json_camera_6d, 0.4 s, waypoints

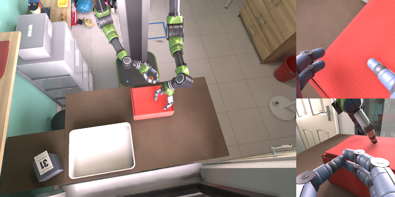R 50 -121 1174, 62 76 -19, -78 57 -26, 0, tips 0 -8 143, 12 4 146, -12 2 145. L 84 28 1109, -30 75 59, -69 -59 41, 72, tips 0 47 145, 12 -43 147, -12 -43 146. Base. Camera 1171, 3 -38 -93
{"right": {"position": [0.050, -0.121, 1.174], "rotation": [0.092, -0.311, -0.946, -0.778, 0.570, -0.263], "gripper": 0.000, "thumb": [0.000, -0.008, 0.143], "index": [0.012, 0.004, 0.146], "middle": [-0.012, 0.002, 0.145]}, "left": {"position": [0.084, 0.028, 1.109], "rotation": [-0.656, 0.287, -0.698, -0.694, -0.592, 0.409], "gripper": 0.072, "thumb": [0.000, 0.047, 0.145], "index": [0.012, -0.043, 0.147], "middle": [-0.012, -0.043, 0.146]}, "base": [0.000, 0.000, 0.000]}

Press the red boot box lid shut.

{"right": {"position": [0.046, -0.129, 1.174], "rotation": [0.091, -0.313, -0.945, -0.778, 0.571, -0.264], "gripper": 0.000, "thumb": [0.000, 0.006, 0.136], "index": [0.012, -0.007, 0.140], "middle": [-0.012, -0.008, 0.140]}, "left": {"position": [0.081, 0.033, 1.128], "rotation": [-0.691, 0.259, -0.675, -0.660, -0.606, 0.444], "gripper": 0.074, "thumb": [0.000, 0.048, 0.145], "index": [0.012, -0.043, 0.147], "middle": [-0.012, -0.043, 0.146]}, "base": [0.000, 0.000, 0.000]}
